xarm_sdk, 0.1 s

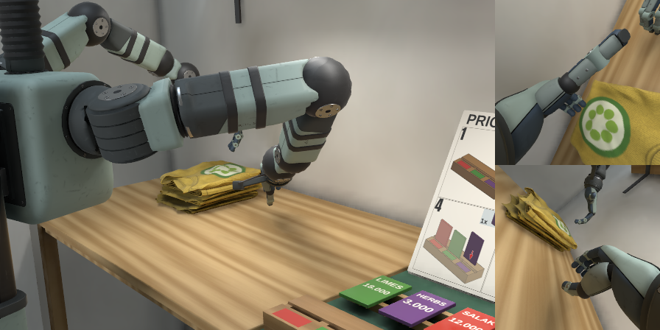R 542 -120 60, 36 31 -88, 66 58 48, 28, tips 13 19 104, 18 60 105, 3 60 105, -10 60 102. L 650 81 127, -2 2 -100, -80 60 3, 31, tips 103 -6 30, 18 -50 106, 4 -50 105, -10 -51 102. Base. Camera -589 -969 465, 76 61 -23, 61 -79 -5
right.set_servo_cartesian([542.1, -120.2, 59.7, 151.4, 0.0, 131.0])
right.set_gripper_position(299)
right.move_thumb(12.7, 18.8, 104.3)
right.move_index(17.8, 59.9, 105.1)
right.move_middle(3.4, 59.6, 104.8)
right.move_ring(-10.1, 60.3, 102.0)
left.set_servo_cartesian([650.1, 80.9, 126.5, 178.3, 0.3, -127.2])
left.set_gripper_position(326)
left.move_thumb(103.4, -6.3, 30.5)
left.move_index(17.7, -49.7, 105.7)
left.move_middle(3.6, -49.9, 105.2)
left.move_ring(-10.4, -50.5, 102.0)
base.move(0.0, 0.0, 0.0)

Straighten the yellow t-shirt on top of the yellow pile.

right.set_servo_cartesian([542.1, -119.9, 59.8, 151.4, 0.0, 131.0])
right.set_gripper_position(297)
right.move_thumb(12.5, 18.2, 104.3)
right.move_index(18.0, 60.7, 104.5)
right.move_middle(3.4, 59.5, 104.8)
right.move_ring(-10.0, 60.5, 101.9)
left.set_servo_cartesian([664.5, 76.3, 123.8, 178.2, 0.4, -121.2])
left.set_gripper_position(332)
left.move_thumb(103.4, -3.2, 28.3)
left.move_middle(3.7, -50.1, 104.8)
left.move_ring(-10.8, -50.5, 101.8)
